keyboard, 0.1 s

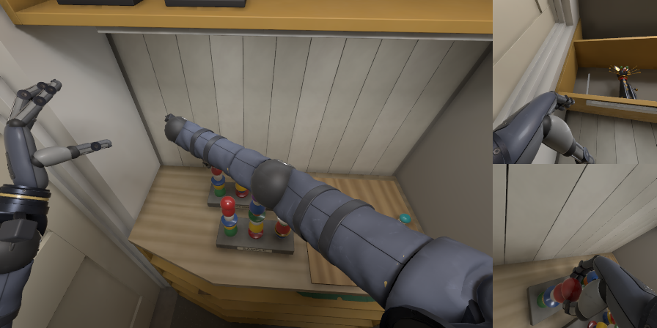R -107 566 540, 0 100 -1, 77 1 64, 40, tips 15 17 124, 23 73 125, 7 72 125, -10 43 56, -22 41 51. L -293 232 328, 49 3 87, 48 82 -30, 96, tips 15 12 123, 21 -106 124, 4 -106 125, -13 -107 122, -28 -104 102. Camera 787, 0 73 68, 100 0 0

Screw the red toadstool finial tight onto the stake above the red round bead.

R> r1 w1 q4 thumb -1 -4 0 index 0 3 0 middle 0 3 1
